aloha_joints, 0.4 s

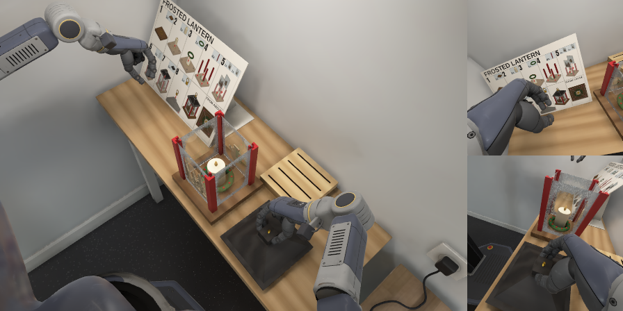R joints 45 56 -90 58 105 -79 -66, 434 -165 81, -42 8 -90, 17 99 1, 30, tips 15 24 124, 24 69 125, 6 69 125, -10 41 61, -21 40 55. L joints 82 64 -83 100 68 -61 19, 497 329 244, 1 -26 -97, -100 -2 0, 16, tips 15 -31 125, 24 -62 125, 6 -62 125, -10 -40 66, -22 -39 59. Torso joints 690. Base. Camera 138 -306 900, 42 36 -83, 67 -74 1
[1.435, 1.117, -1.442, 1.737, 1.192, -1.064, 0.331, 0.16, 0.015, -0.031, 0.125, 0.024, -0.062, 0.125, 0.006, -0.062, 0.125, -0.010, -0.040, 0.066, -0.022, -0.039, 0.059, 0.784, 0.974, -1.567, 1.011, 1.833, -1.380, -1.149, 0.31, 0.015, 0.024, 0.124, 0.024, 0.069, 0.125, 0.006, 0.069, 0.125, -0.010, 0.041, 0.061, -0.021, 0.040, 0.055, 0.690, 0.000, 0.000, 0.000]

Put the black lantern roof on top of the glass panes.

[1.437, 1.117, -1.443, 1.738, 1.192, -1.064, 0.331, 0.16, 0.015, -0.032, 0.125, 0.024, -0.062, 0.125, 0.006, -0.062, 0.125, -0.010, -0.041, 0.065, -0.021, -0.039, 0.059, 0.819, 1.020, -1.540, 1.114, 1.835, -1.421, -1.060, 0.16, 0.019, 0.058, 0.111, 0.022, 0.052, 0.120, 0.005, 0.051, 0.118, -0.010, 0.041, 0.058, -0.021, 0.041, 0.053, 0.690, 0.000, 0.000, 0.000]
